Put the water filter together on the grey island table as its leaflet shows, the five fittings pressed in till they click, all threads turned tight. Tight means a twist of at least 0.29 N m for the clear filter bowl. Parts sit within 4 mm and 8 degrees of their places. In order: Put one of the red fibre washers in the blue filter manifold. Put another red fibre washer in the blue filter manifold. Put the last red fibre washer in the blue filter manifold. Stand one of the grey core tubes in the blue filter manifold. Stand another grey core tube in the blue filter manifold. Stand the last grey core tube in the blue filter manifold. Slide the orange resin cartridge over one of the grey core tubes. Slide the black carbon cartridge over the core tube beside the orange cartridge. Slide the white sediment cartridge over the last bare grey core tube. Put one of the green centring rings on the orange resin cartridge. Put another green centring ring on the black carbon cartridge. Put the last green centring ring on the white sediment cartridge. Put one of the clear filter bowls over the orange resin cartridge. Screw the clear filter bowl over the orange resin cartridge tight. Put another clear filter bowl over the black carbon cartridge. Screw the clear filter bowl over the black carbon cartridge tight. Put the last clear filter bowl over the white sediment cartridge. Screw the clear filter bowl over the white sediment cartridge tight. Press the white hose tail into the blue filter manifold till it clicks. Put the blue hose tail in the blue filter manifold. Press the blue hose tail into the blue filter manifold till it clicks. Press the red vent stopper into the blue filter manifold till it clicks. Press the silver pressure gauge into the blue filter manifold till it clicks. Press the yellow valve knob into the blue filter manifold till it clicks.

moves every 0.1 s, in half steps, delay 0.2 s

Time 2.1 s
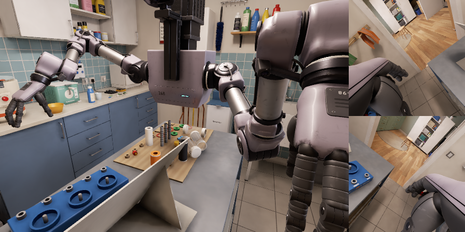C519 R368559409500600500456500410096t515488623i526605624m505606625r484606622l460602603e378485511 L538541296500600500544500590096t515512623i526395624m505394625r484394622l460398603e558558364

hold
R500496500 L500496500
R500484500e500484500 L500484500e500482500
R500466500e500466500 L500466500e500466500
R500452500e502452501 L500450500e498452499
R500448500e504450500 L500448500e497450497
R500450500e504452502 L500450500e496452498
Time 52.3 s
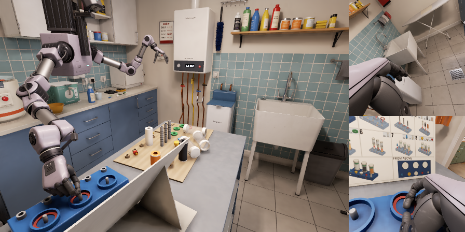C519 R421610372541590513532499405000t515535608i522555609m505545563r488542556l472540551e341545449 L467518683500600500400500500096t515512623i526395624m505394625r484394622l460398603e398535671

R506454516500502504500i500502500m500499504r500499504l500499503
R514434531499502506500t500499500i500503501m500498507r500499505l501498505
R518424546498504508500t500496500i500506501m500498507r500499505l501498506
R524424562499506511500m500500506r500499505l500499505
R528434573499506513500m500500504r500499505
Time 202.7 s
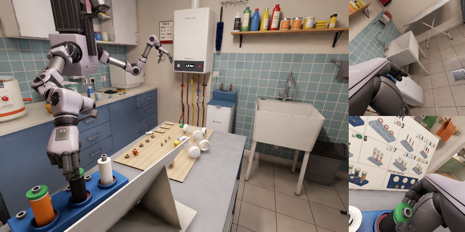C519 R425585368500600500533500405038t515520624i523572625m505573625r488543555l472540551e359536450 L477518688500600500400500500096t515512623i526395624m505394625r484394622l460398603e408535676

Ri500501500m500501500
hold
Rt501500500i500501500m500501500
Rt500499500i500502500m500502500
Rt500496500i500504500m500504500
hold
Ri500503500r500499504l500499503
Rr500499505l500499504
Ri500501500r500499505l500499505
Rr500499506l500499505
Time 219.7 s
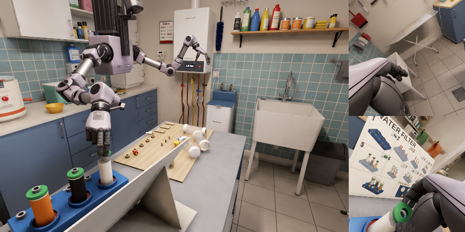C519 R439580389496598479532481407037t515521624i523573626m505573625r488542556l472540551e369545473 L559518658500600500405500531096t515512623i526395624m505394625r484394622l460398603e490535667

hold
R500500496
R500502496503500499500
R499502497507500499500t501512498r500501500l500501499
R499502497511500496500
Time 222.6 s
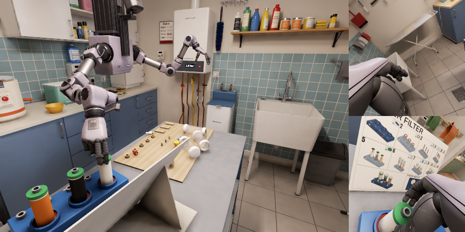C519 R439585388502600500532500405048t515515625i523578626m505578625r488542557l472540551e374543472 L559518658500600500405500531096t515512623i526395624m505394625r484394622l460398603e490535667

Rl500499504
R500498500l500499504
R500494500r500500501l500499502
R500486500l500499501
R501478503
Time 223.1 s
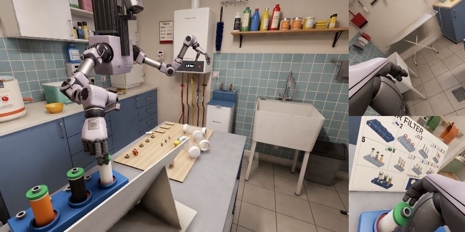C519 R439585388502600500532500405050t514514624i523579626m505579625r489540565l473538558e374543472 L559518658500600500405500531096t515512623i526395624m505394625r484394622l460398603e490535667

R510478511500496500500t501497500i500503500m500503500
R525484523499488502500t501493500i501507500m500507500
R545490541498480504500t500492500i501508500m500508500
R564494561497474505500
R576500573497470507500
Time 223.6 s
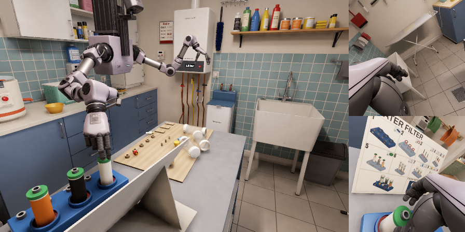C519 R441581390501600500535499406055t515512625i524582626m505582625r489540566l473537559e373542471 L559518658500600500405500531096t515512623i526395624m505394625r484394622l460398603e490535667

R583500578496466509500
R585500579496466509500
R585500579497466507500
R586500582495464506500
R584500581495464506500
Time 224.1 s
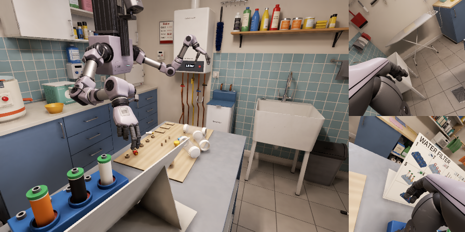C519 R460580408495600495559499420066t515506625i524587626m505587625r489540566l473537559e384552477 L559518658500600500405500531096t515512623i526395624m505394625r484394622l460398603e490535667

R584500581495466506500
R583500578494466504500
R582500580494466504500
R582500580493466506500
R584500581491466505500
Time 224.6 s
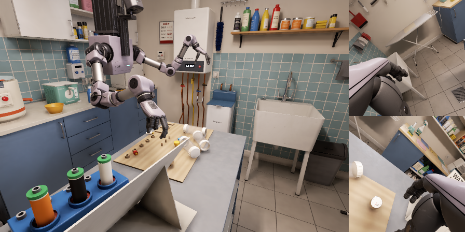C519 R482580429492599488582499442066t515506625i524587626m505587625r489540566l473537559e403560490 L559518658500600500405500531096t515512623i526395624m505394625r484394622l460398603e490535667

R584500581492464503500
R580502579492466503500
R582500580492466503500
R580500579493466501500
R580500579491466500500
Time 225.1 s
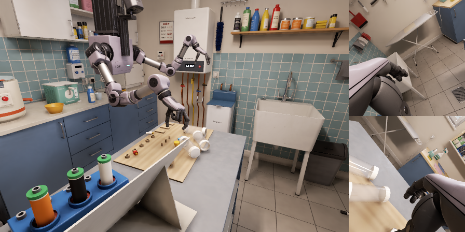C519 R504580449494597478596500471066t515506625i524587626m505587625r489540566l473537559e421562506 L559518658500600500405500531096t515512623i526395624m505394625r484394622l460398603e490535667

R578500578491466500500
R580500579491466500500
R577500576492468498500
R568500567494472499500
R552502550496478500500
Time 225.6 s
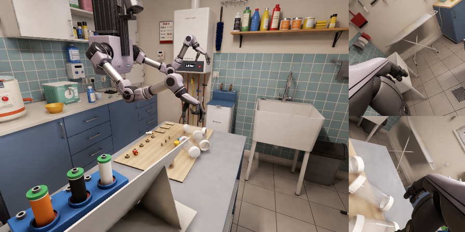C519 R526580470500595470600500502066t515506625i524587626m505587625r489540566l473537559e436558520 L559518658500600500405500531096t515512623i526395624m505394625r484394622l460398603e490535667

R534504531496486498500
R515522516
R504546506501498498500
R499570502
R498584499
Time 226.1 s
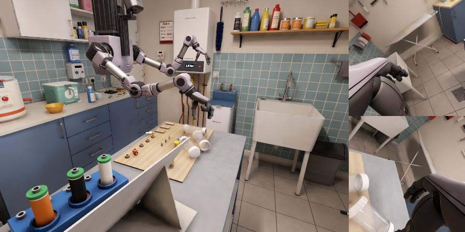C519 R538581481506594466598500518066t515506625i524587626m505587625r489540566l473537559e443553527 L559518658500600500405500531096t515512623i526395624m505394625r484394622l460398603e490535667

R498578499
R498558499
R501530498498500499500
hold
hold
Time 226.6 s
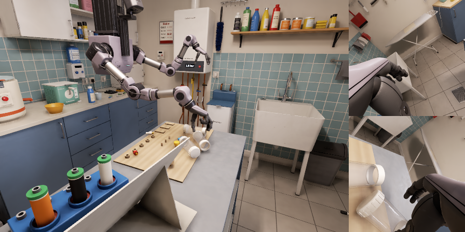C519 R538600481506594467598500519066t515506625i524587626m505587625r489540566l473537559e440556527 L559518658500600500405500531096t515512623i526395624m505394625r484394622l460398603e490535667

hold
R500508500
R500520500502498501500
R501532498504498502500
R499538497
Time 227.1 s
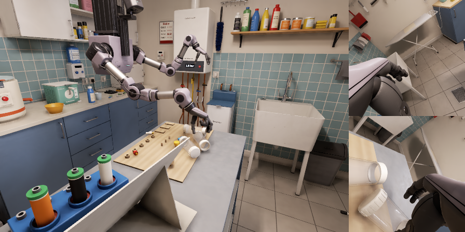C519 R538603481507594466598500519066t515506625i524587626m505587625r489540566l473537559e440556527 L559518658500600500405500531096t515512623i526395624m505394625r484394622l460398603e490535667

R501540498
R500536500t500502500m500498500
R500522500t500505500i500496500m500495500
R499514502
Rt500504500i500496500m500495500
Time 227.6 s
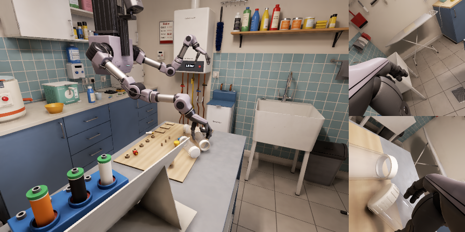C519 R538612481506594468598500519065t515507625i524587626m505586625r489540566l473537559e441555526 L559518658500600500405500531096t515512623i526395624m505394625r484394622l460398603e490535667

R500502500t500504500i500496500m500495500
Rt500499500i500496500m500495500
Ri500496500m500499500
R500500500i500495500
Ri500495500m500501500
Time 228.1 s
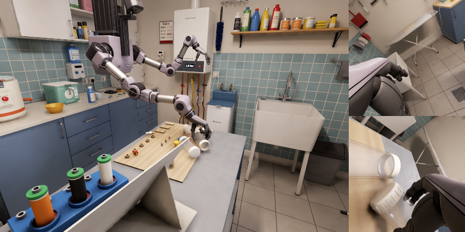C519 R538613481506594468598500519056t515510625i524581626m505580625r489540566l473537559e441555526 L559518658500600500405500531096t515512623i526395624m505394625r484394622l460398603e490535667

Rt501506499i500497499m500497499
Rt501519498i499492499m500491498r500501498l500500498
Rt502531495i499487498m500486497r500500497
Rt502532494i499484497m500485496l500500497
Rt503533493i499482497m500483496r500500497
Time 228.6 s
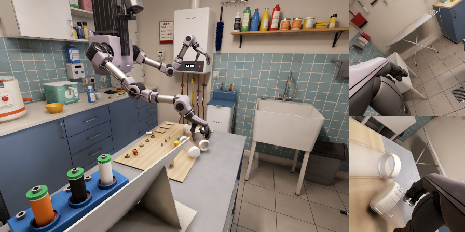C519 R538613481506594468598500519052t515511624i523578625m505578625r489540565l473537558e441555526 L559518658500600500405500531096t515512623i526395624m505394625r484394622l460398603e490535667

Rr500500497l500500498
Rl500500498
R500498500r500500497l500500498
R500488500
R500474500502500501500r500501497l500501498
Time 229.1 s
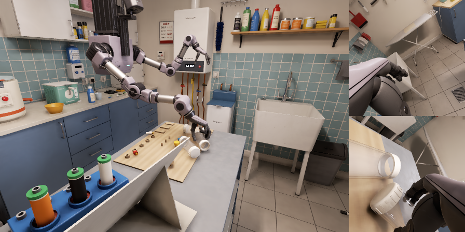C519 R538613481506594468598500519051t514512624i523578626m505578625r489540560l473537555e441555526 L559518658500600500405500531096t515512623i526395624m505394625r484394622l460398603e490535667

R499446497504500500500
R495422496508502502500
R492402494516506503500r500501499l500501498
R488396492524510505500
R484392488531512505500
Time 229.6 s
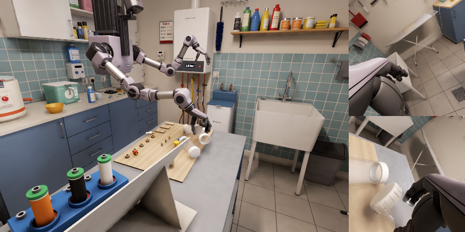C519 R537600481505596472598500518051t514512624i523578626m505578625r488541557l473538553e440556526 L559518658500600500405500531096t515512623i526395624m505394625r484394622l460398603e490535667

R480388486535512505500r500501499l500501499
R480388486536512503500
R480392486538514504500
R480410486536514503500
R480430486536512503500
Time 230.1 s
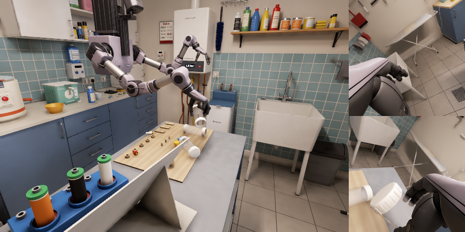C519 R532573479501600499600499508051t514512624i523578626m505578625r488543556l472540550e442549516 L559518658500600500405500531096t515512623i526395624m505394625r484394622l460398603e490535667

R478458490537512502500
R479476488536514499500
R479494488533512500500
R483498490529510498500
R487500494521508499500
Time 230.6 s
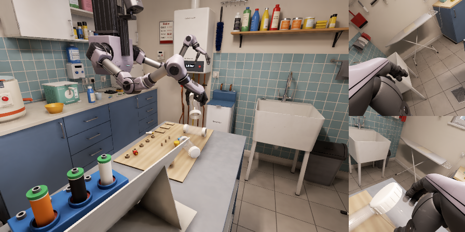C519 R527560477501595530600500496051t514512624i523578626m505578625r488543556l472540550e440543505 L559518658500600500405500531096t515512623i526395624m505394625r484394622l460398603e490535667

R491502496513506500500
hold
hold
hold
B500499500
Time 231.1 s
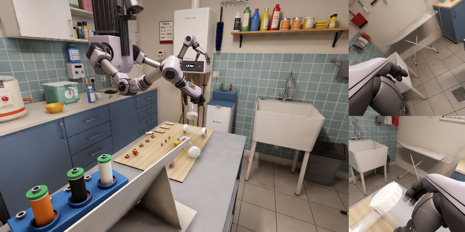C519 R524560476504590543600500491051t514512624i523578626m505578625r488543556l472540550e435544500 L559518658500600500405500531096t515512623i526395624m505394625r484394622l460398603e490535667

B502495494
R500498500 B507486483
B513475471
B518465459
B521456449
B524449441
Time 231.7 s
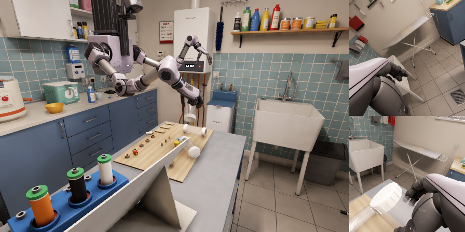C519 R520560465506590543599500486051t514512624i523578626m505578625r488543556l472540550e432545492 L562518645500600500406500535096t515512623i526395624m505394625r484394622l460398603e493535657

B526444435
B528440430
B528437427
B528437427
B527440430
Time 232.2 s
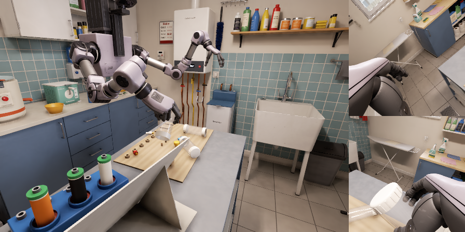C519 R489560410515590540594500465051t514512624i523578626m505578625r488543556l472540550e409545455 L570518576500600500416500554096t515512623i526395624m505394625r484394622l460398603e505535603

B526444434
B524449441
B521458450
B517466459
B512476471
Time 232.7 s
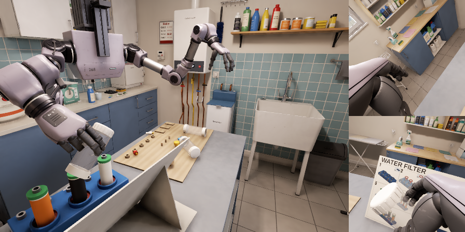C519 R440559356525590535582500443051t514512624i523578626m505578625r488543556l472540550e374544420 L559518497500600500432500573096t515512623i526395624m505394625r484394622l460398603e503535539

B507485483
hold
hold
hold
hold
